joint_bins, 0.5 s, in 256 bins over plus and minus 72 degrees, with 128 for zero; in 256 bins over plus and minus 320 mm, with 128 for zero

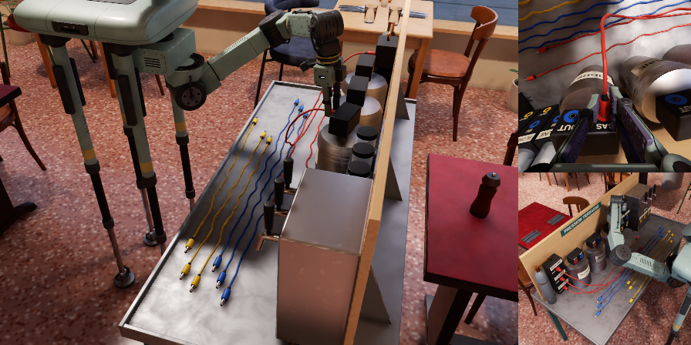R joints -41 117 71 89 -112 -105 -41, 725 -81 264, 12 2 -99, 25 97 6, 15. Torso joints 570. Base. Camera 877 -1232 922, -24 75 -62, 95 30 0

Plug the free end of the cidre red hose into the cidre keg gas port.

134 129 132 117 128 125 125 1 128 128 128 128
